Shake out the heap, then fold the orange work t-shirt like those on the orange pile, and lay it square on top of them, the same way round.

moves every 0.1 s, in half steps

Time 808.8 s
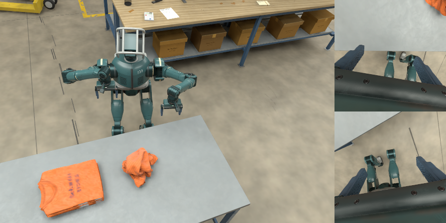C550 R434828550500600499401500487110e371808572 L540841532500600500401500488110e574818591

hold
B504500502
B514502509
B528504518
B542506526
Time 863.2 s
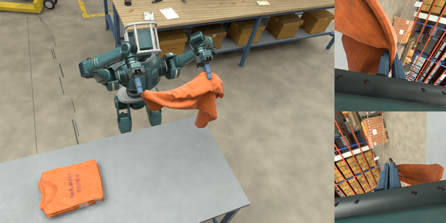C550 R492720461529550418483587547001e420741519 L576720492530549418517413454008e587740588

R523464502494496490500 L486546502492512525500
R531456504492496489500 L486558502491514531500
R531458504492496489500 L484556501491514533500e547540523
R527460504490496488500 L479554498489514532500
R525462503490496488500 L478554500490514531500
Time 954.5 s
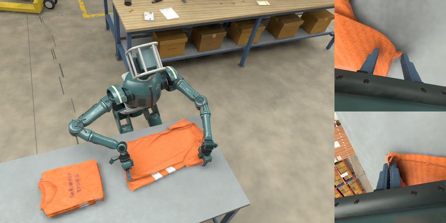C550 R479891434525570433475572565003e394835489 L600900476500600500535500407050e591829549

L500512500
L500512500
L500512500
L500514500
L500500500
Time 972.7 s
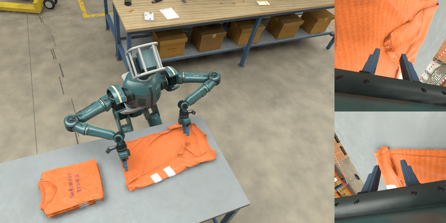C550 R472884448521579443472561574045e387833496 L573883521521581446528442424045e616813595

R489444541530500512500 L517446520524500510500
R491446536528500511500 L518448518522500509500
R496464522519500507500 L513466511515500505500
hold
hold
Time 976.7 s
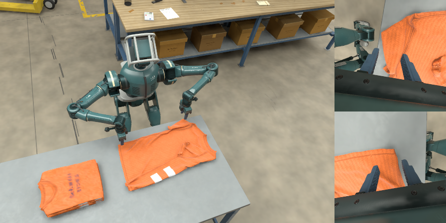C550 R459885502500600500465500594050e386833522 L569879560500600500535500406050e616813618

hold
R498518504500500500496 L496526503500500500494e500500496
R496538505 L495552506e502506492
R493548505 L493562510e504520491
R494548504 L494560508e505536489
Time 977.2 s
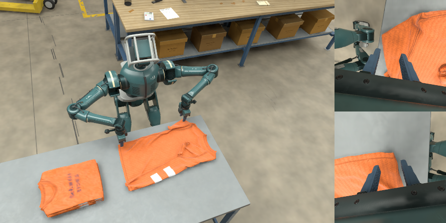C550 R458893503500600500465500594046e385835523 L568889561500600500535500406044e616815616

R495548506 L492562507
R496542505 L492558507
R496526503 L495536506
R497510501
hold
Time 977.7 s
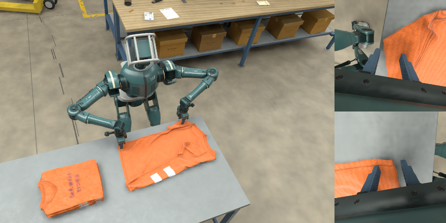C550 R457900504500600500465500594046e385838524 L567899562500600500535500406044e616821614

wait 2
R500502500 L500502500
R500504500 L500504500
R500506500 L500506500
hold
R502504501 L500504500
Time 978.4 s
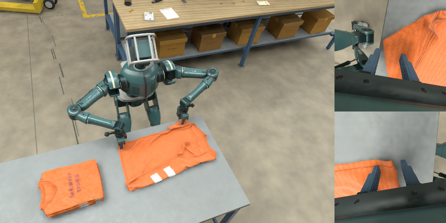C550 R457901504500600500465500594046e385839524 L567900562500600500535500406044e616821614

R500506500 L500506500
R500506500 L500506500
R500506500 L501504498
L501504498
L500506500
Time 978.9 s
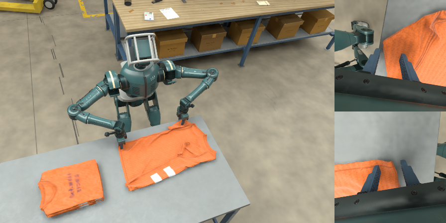C550 R457902504500600499465501594046e385839524 L567901562500600500535500406044e616821613

hold
hold
R500506500502500501492 L500502500500500500493
hold
hold
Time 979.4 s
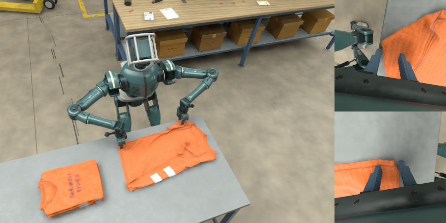C550 R457902504500600499465501594038e385839523 L567901562500600499535499406038e616821613

hold
R498504504502500501493 L499504502502500501490
L499504502502500501490
R497504501502500501497
R497506501 L499504502
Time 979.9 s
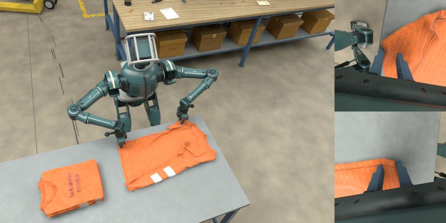C550 R457902504500600499465501594029e385839524 L567901562500600499535499406027e616822613

R497506501502500501492 L499504502502500501493
hold
hold
hold
R499504502502500501492 L499506502502500501490
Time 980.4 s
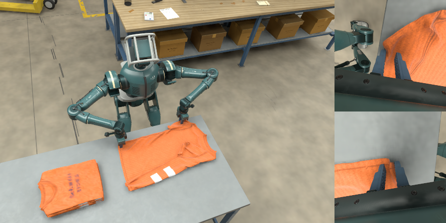C550 R457902504500600499465501594021e385839524 L567901562500600499535499406021e616822613

R499506502 L499506502502500501490
L501504503
L501504503502500501503
R499504502502500501494 L499504502502500501496
hold
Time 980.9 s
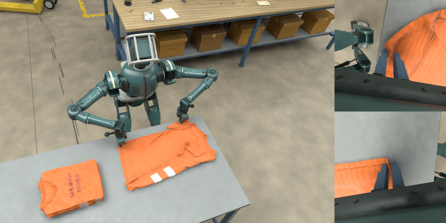C550 R457902504500600499465501594007e385839524 L567901562500600500535500406011e616822613

R497506501 L499506502
hold
L501504503
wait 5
L499506502
hold
hold
L501504503
hold
hold
hold
hold
L500506500
hold
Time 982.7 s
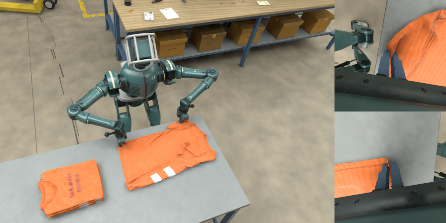C550 R457902504501600500465501594006e385839524 L567901562500600500535500406007e616822613

L499504502
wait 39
R497492501 L502490501
R496482500 L503474499
R496472498500500500495 L504464497500498500495
R496470498 L504460497
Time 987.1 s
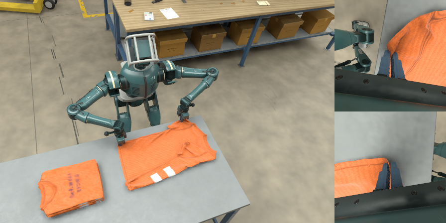C550 R457899504500600500465500594005e384838524 L568898562500600500535500406005e616821615

R497472496501500503500 L503460495
R498472495504500502500 L504462493503500499500
R499472493505500503500 L505464489
R500474491505500503500 L507466486504500500500
R503476488505500503500 L509466482504500502500
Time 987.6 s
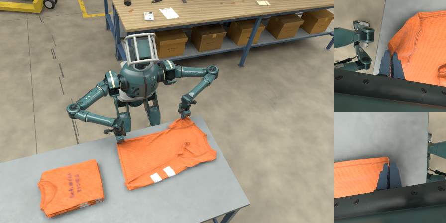C550 R456891502499600503465497594003e385836523 L569887560500600502536502407004e616817615

R505476485505500503500 L510468480504500502500e495480491
R504478482505500503500 L511470478
R504480482505500503500 L510472476504500500500
R507482481505500503500 L510474474
R507482481507500504500 L511476472505500503500
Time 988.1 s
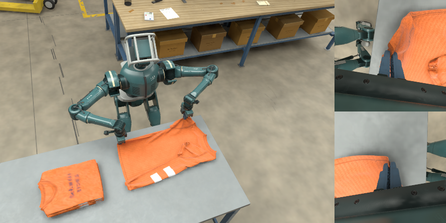C550 R457885498496600508465491593003e389834520 L571879554499600505535505407004e615813612

R508484479508500502500 L512478470505500503500
R507486477506500501500 L513480469
R509488478505500503500 L513484469504500500500
R509488478505500503500 L513486469
R510490476507500504500 L514488467504500502500
